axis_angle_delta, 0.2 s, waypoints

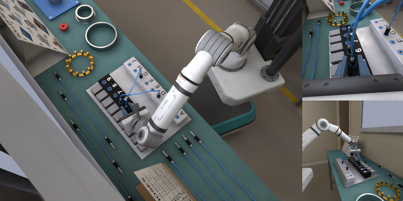R 628 112 76, 11 -82 -56, -99 -13 0, 25. Base. Camera 719 547 1195, -16 -35 -92, -93 37 2

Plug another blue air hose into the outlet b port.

position: -0.1 0.4 0.3
